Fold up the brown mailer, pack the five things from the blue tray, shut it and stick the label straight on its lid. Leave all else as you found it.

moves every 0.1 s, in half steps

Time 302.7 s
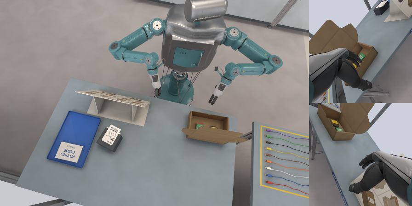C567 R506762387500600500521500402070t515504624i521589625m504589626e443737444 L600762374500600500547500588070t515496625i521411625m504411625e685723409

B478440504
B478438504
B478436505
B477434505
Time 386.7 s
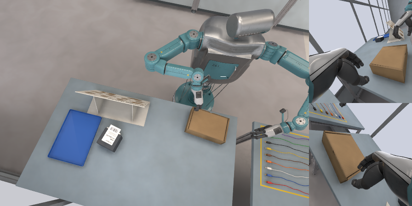C567 R570763361501600502513502401039t515520624i521574625m504574625e498719413 L659756312452587510576536553035t515478624i521429626m505427625e736706377

R443494527496490501500m499500500 L619486535451496521500t500498500m500504500
R480498508t500499500i500501500m500501500 L619488535453496521500i500504500m499500500
L612490531455496519500t501493499i500506499m500502500
L597492526460498518500t500499500i500501500m500501500
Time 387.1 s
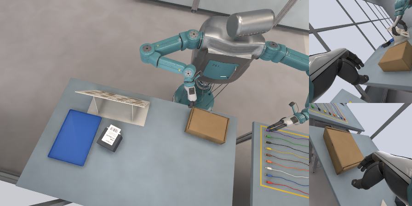C567 R563762364500600500518500402040t515519624i521575625m504575625e493718424 L683752318440577478567564538029t515475624i521433625m504430625e752716400

L558494516475500511500i500498500
L522498504491500504500
hold
hold
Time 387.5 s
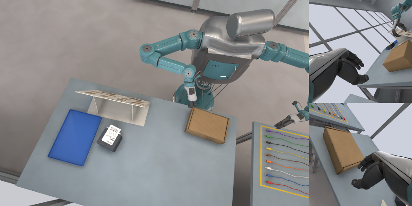C567 R563762364500600500518500402040t515519624i521575625m504575625e493718423 L690751320436570469564571530030t515476624i521431625m504431625e754717405

hold
hold
L498502500
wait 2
L500502502
hold
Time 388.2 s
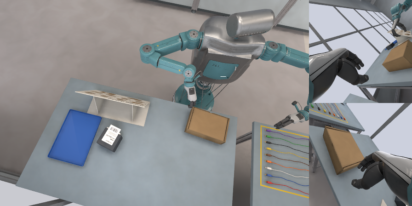C567 R563762364500600500518500402040t515519624i521575625m504575625e493718423 L690751320436571470564571530030t515476624i521431625m504431625e754717405

hold
B501499498
B503495490
B506490480
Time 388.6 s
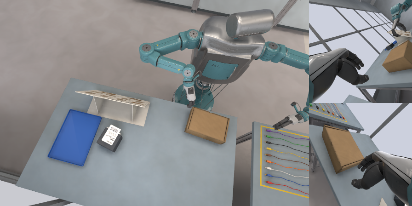C567 R560762365500600500516500401040t515519624i521575625m504575625e492718424 L686752318435570471564571529030t515476624i521431625m504431625e752717403

B509486469
B512481459
B515477450
B518473442
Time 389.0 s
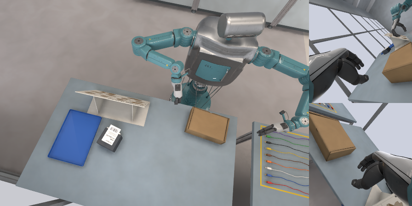C567 R542762369500600500504500400040t515519624i521575625m504575625e480718437 L662752309432570479567571522030t515476624i521431625m504431625e736717385

B519469435
B520467430
B521465426
B522464424
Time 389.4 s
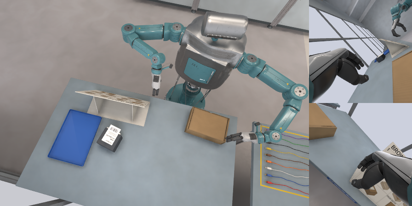C567 R504762386500600500480500402040t515519624i521575625m504575625e464718463 L607752299429570496570571505030t515476624i521431625m504431625e702717357

B522463423
B522464423
B521465424
B520466428
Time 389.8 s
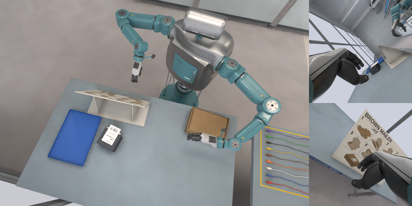C567 R473762411500600500458500409040t515519624i521575625m504575625e452718495 L552752302430571512570571488030t515476624i521431625m504431625e659717336

B519468433
B518471440
B516475447
B513480455
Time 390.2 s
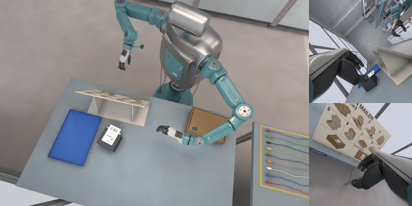C567 R454762434500600500442500418040t515519624i521575625m504575625e448718523 L512752313434571525566571476030t515476624i521431625m504431625e621717327

B510484464
B508488474
B505493485
L500500498
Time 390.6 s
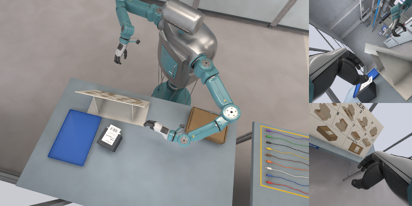C567 R448762444500600500437500423040t515519624i521575625m504575625e448718535 L497751319436571529565571471030t515476624i521431625m504431625e604717325

hold
hold
hold
hold
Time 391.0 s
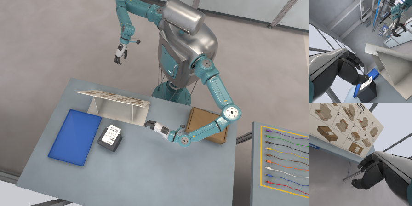C567 R448762444500600500437500422040t515519624i521575625m504575625e448718535 L498751319435571529565571471030t515476624i521431625m504431625e604717325

hold
hold
L483508505501490506500
L463518509502480511500
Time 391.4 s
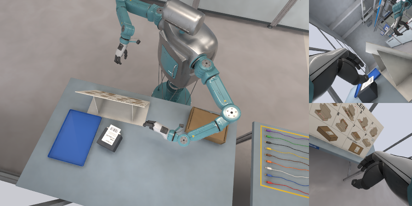C567 R448762444500600500437500422040t515519624i521575625m504575625e448718535 L495752319432568526564573475030t515476624i521431625m504431625e604718325

L451524512503474515500
L446526514503470517500
L444530513503468517500
L444532515503468517500
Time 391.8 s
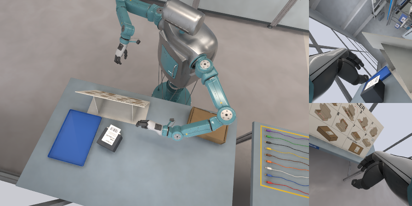C567 R448762444500600500437500422040t515519624i521575625m504575625e448718535 L483758321420559512558581490030t515476624i521431625m504431625e599721324

L444532515501468516500
L444530515501468516500
L449526512503470515500
L455522509502474513500
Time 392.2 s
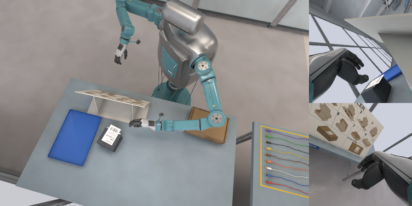C567 R448762444500600500437500422040t515519624i521575625m504575625e448718535 L472764323414550495550586503030t515476624i521431625m504431625e590729323

L474512505500484508500
L491504502
L500500500
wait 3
L500498498
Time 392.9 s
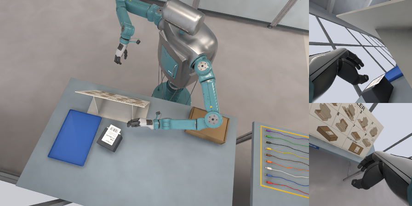C567 R448762444500600500437500422040t515519624i521575625m504575625e448718535 L469765324413548490548588505030t515476624i521431625m504431625e587733323

hold
hold
hold
L484532497e471512500
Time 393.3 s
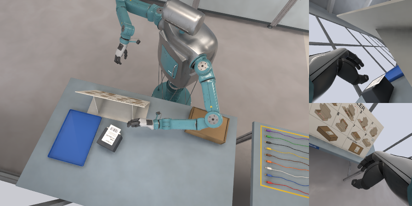C567 R448762444500600500437500422040t515519624i521575625m504575625e448718535 L469765323413548490548588505030t515476624i521431625m504431625e587733323

L466566495500500502500e446530503
L454576495
L450568494
L444544495500498500500
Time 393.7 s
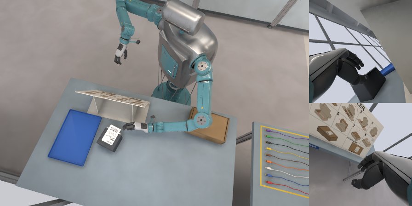C567 R448762444500600500437500422040t515519624i521575625m504575625e448718535 L459780322412547491547588505030t515476624i521431625m504431625e574740324

L442522494
L442506494
L450498494
L470498496
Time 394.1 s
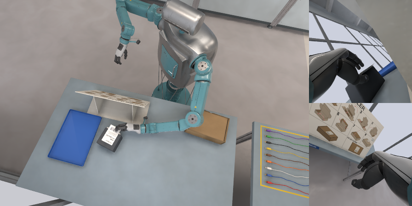C567 R448762444500600500437500422040t515519624i521575625m504575625e448718535 L448781321412547490547588505030t515476624i521431625m504431625e563744327

hold
hold
Lt500497500i500503500m500502500
L500500500t500495500i500505500m500505500
